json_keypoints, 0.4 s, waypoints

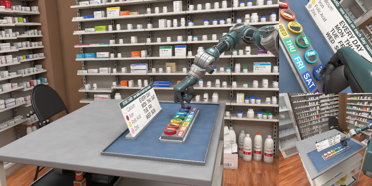R 402 -310 51, 0 -1 -100, 100 9 0, 0, tips 21 44 80, 17 46 124, 6 44 74, -10 40 66, -22 38 60. Base. Camera 701 883 379, -9 -97 -21, -99 10 -5
{"arm": {"points": [402.0, -309.2, 171.0, 392.2, -311.4, 51.0, 412.1, -309.5, 51.0], "thumb": [21.3, 44.1, 80.5], "index": [17.5, 46.1, 123.8], "middle": [5.8, 43.5, 74.1], "ring": [-10.0, 39.8, 66.3], "little": [-21.8, 38.4, 59.5]}, "base": [0.0, 0.0, 0.000]}

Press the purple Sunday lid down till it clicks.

{"arm": {"points": [382.4, -349.7, 179.6, 371.8, -352.5, 59.7, 391.7, -350.7, 59.6], "thumb": [21.2, 43.9, 80.7], "index": [17.1, 48.3, 124.7], "middle": [5.8, 43.9, 74.9], "ring": [-10.0, 39.8, 66.2], "little": [-22.1, 38.2, 59.9]}, "base": [-0.1, 0.0, 0.000]}
